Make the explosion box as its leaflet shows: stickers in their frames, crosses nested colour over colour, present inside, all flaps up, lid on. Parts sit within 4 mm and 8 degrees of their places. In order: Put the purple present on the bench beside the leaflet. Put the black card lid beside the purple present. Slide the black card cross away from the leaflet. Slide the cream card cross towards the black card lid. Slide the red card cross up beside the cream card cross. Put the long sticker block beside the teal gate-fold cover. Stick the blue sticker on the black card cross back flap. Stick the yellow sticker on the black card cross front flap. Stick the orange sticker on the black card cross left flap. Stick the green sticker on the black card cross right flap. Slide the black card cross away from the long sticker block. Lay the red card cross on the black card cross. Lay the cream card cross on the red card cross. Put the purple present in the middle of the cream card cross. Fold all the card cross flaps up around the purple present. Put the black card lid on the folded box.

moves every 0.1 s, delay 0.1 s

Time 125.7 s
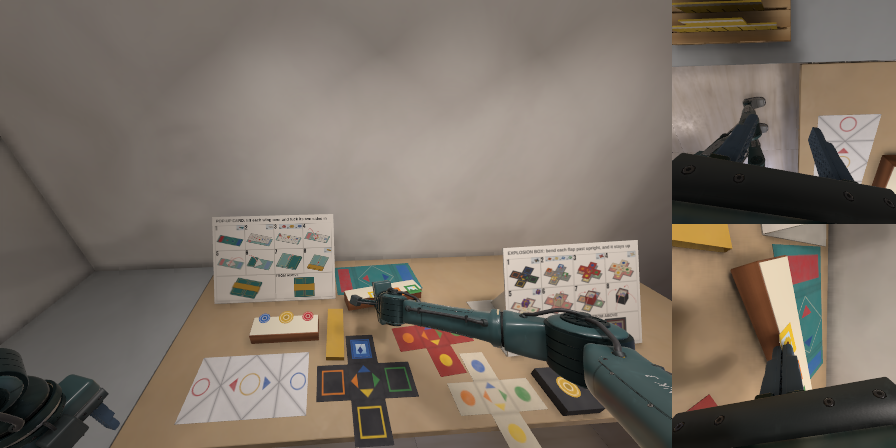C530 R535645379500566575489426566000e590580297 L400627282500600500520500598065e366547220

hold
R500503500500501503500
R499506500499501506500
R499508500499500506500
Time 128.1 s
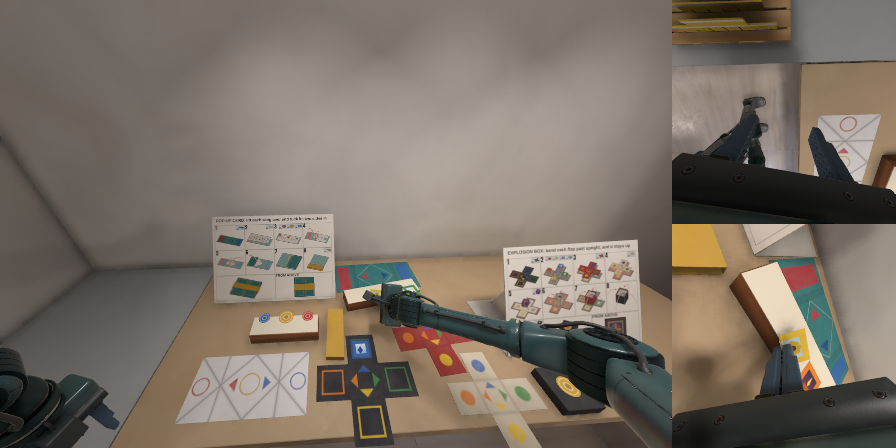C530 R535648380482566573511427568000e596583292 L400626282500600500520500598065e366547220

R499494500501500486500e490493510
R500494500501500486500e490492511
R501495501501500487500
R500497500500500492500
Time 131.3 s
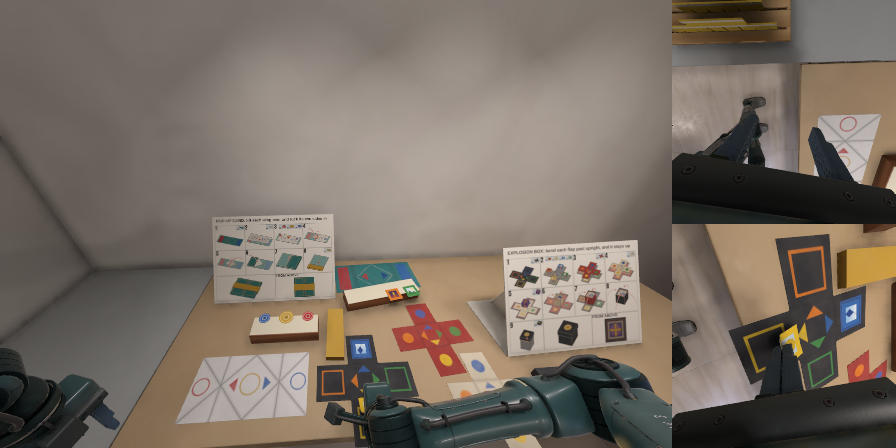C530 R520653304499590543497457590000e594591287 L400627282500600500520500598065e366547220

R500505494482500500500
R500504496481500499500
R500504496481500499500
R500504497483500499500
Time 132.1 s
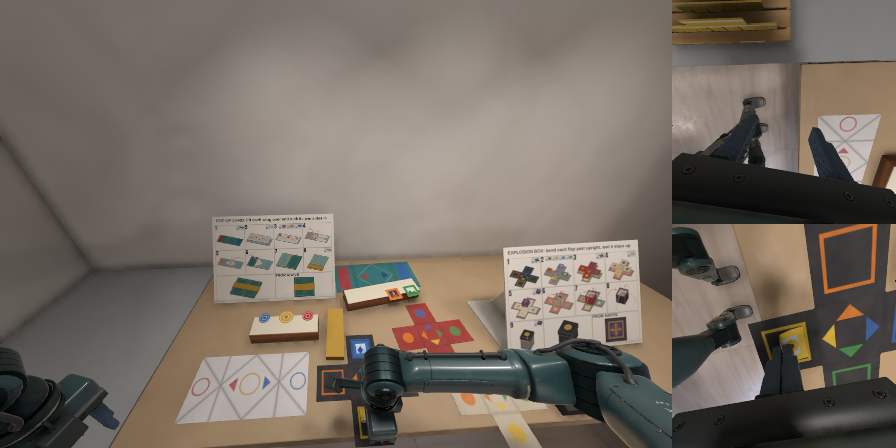C530 R520655302499600503497497600000e593588290 L400626282500600500520500598065e366547220

hold
R500501500
R501501500
hold
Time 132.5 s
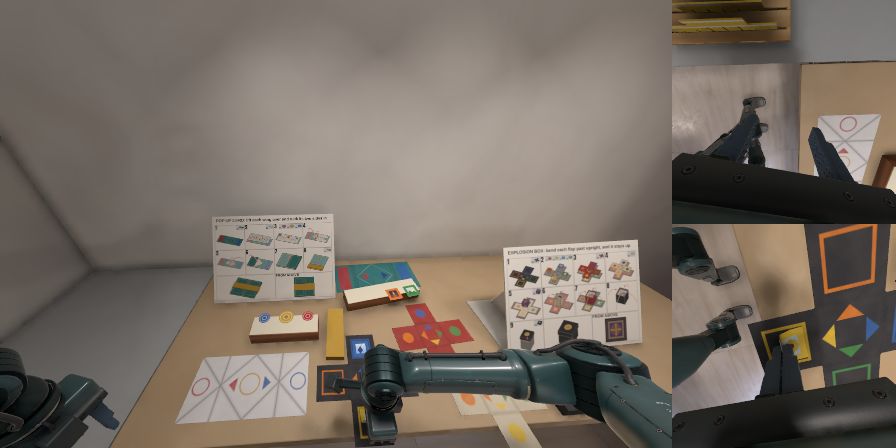C530 R520655302499600503497497600000e593588290 L400626282500600500520500598065e366547220

hold
hold
R500504500
R500507500
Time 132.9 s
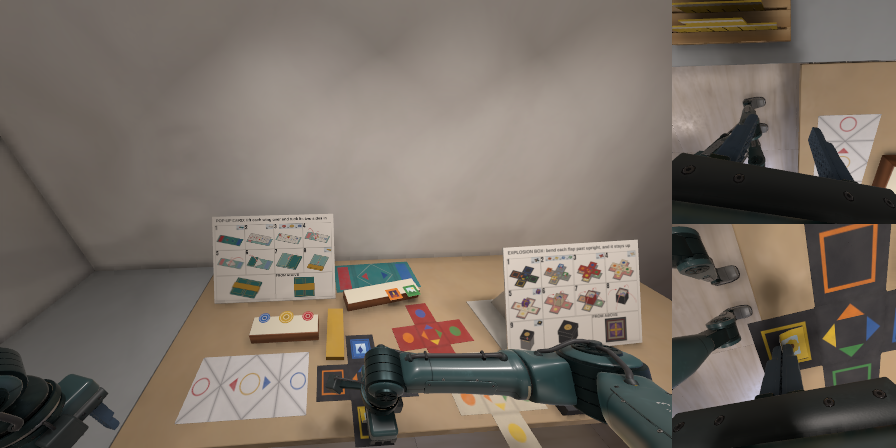C530 R520656302499600503497497600000e594588290 L400626282500600500520500598065e366547220

R500508500
R500507500500500500518
R501507498
R501507496
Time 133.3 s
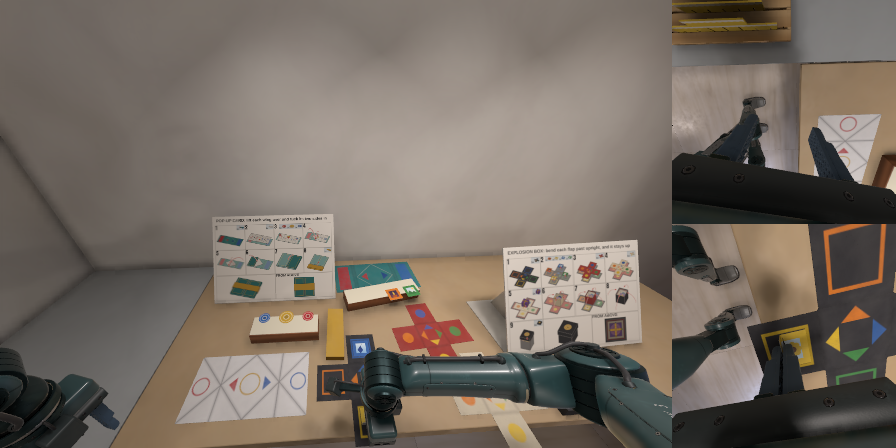C530 R520658301499600503496497600006e593589290 L400626282500600500520500598065e366547220

R500504497
R501505495
hold
hold
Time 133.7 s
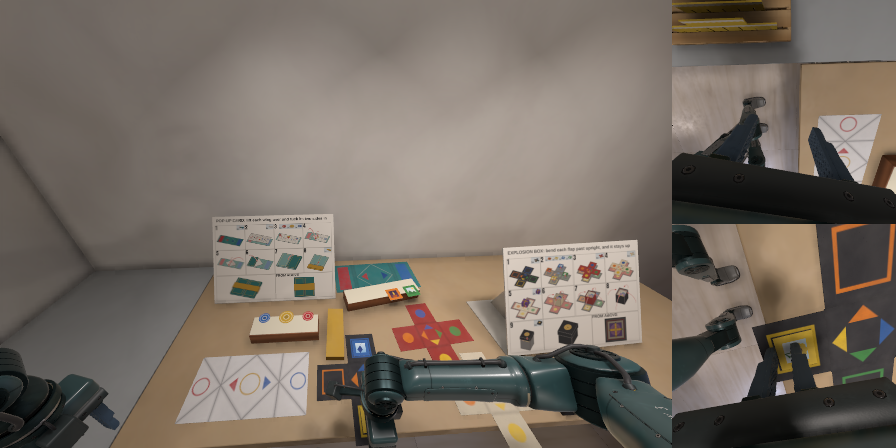C530 R520658300499600504496496600017e593589289 L400627282500600500520500598065e366547220

hold
R501501499
R500495500
R501477504502500500500
R503459510503500500504
R509459522506499501500
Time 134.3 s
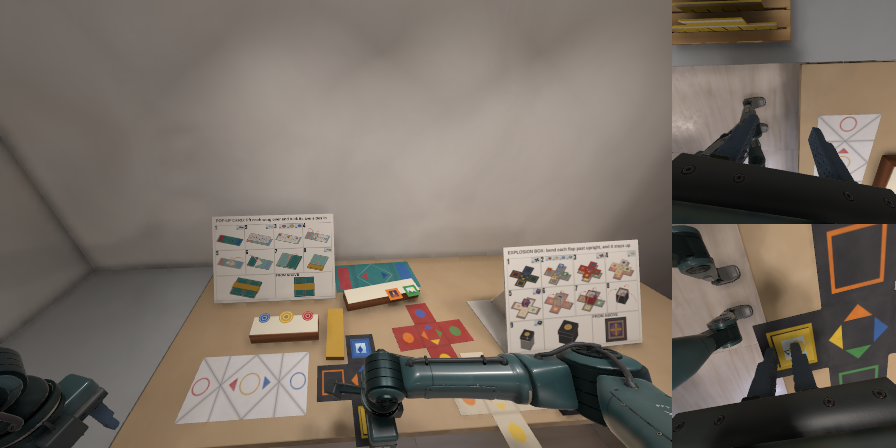C530 R520654300499600504496496600018e594588290 L400626282500600500520500598065e366547220

R514468535510498502500
R518480544513497502500
R521489549514496502500
R521495550515496503500e518485493
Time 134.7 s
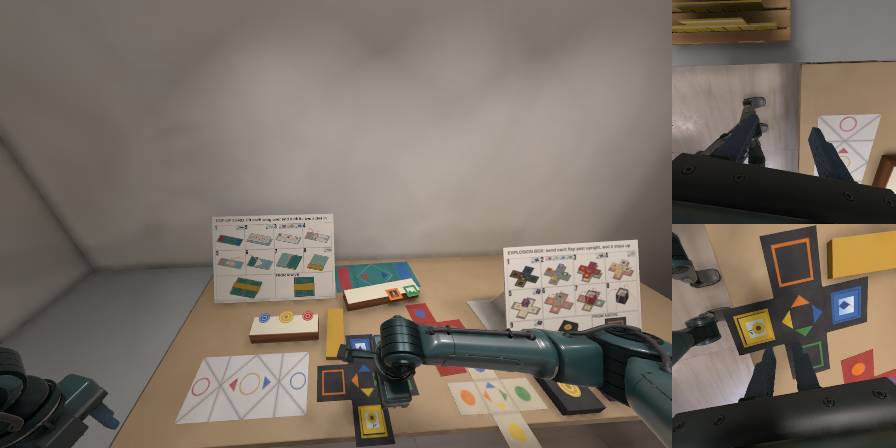C530 R526640315497598518494481598022e601579291 L400626282500600500520500598065e366547220

R521497551515497503500
R521499550515497502500
R521498550515497502500
R521498550515497502500
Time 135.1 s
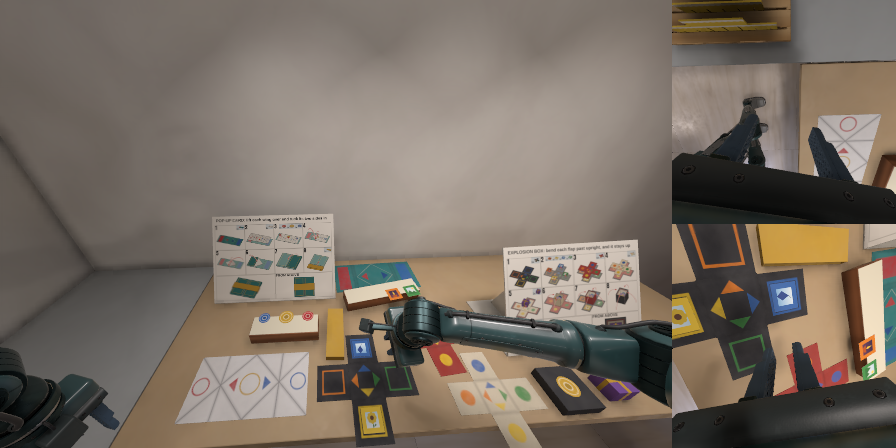C530 R535638337492591540490460591022e608574287 L400626282500600500520500598065e366547220

R521498550516497501500
R521500549516497501500
R521502548515497502500
R520507548515498502500
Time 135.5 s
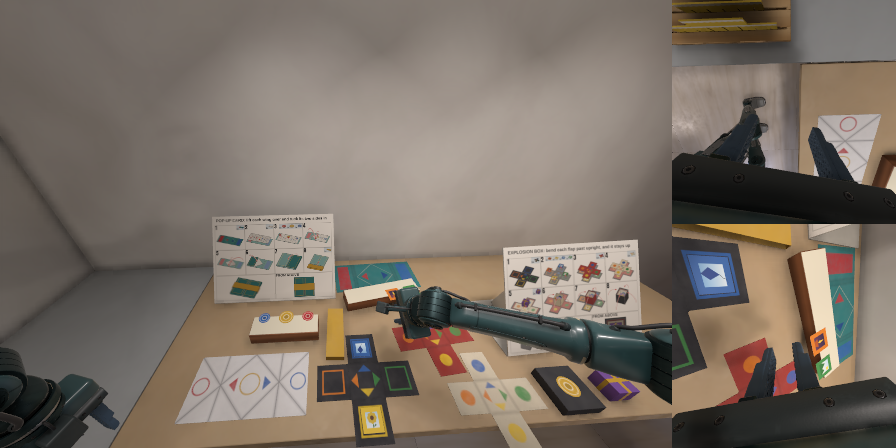C530 R545638359488580559487440579022e610574285 L400626282500600500520500598065e366547220

R518510544514498501500
R511508526509498500500
Re498500502
hold
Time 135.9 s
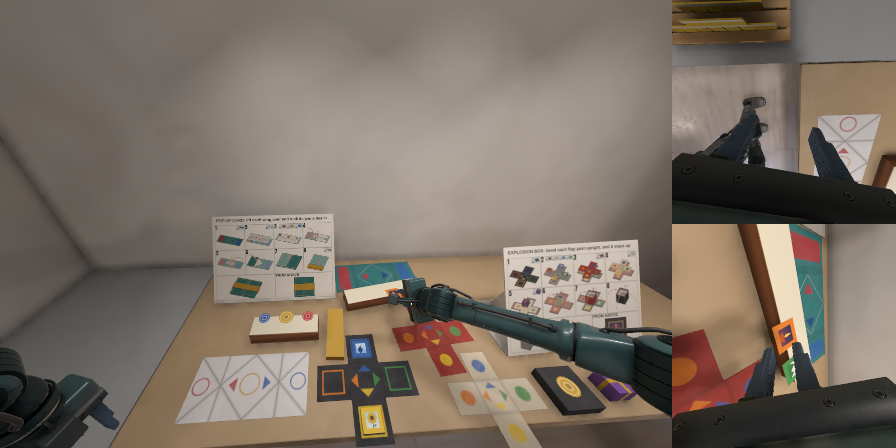C530 R553641376485567572485426566022e608577285 L400626282500600500520500598065e366547219

hold
hold
hold
R499500501
hold
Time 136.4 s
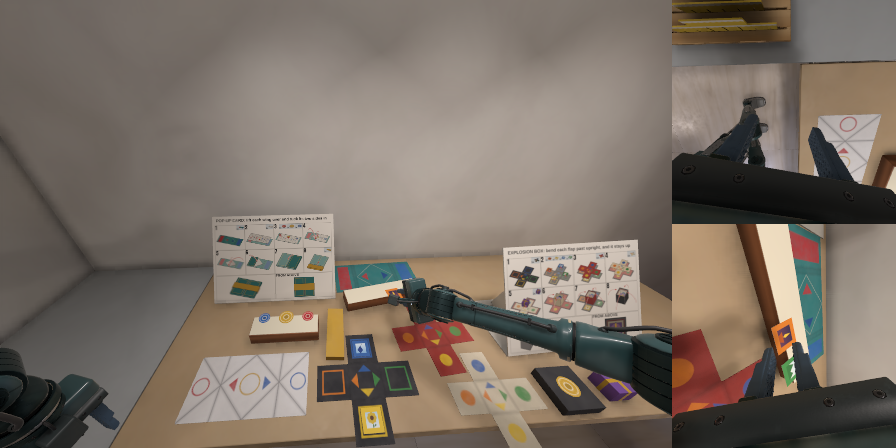C530 R552641376485567573485426565022e608576286 L400626282500600500520500598065e366547220

hold
hold
R499511506
R497521513500500501500
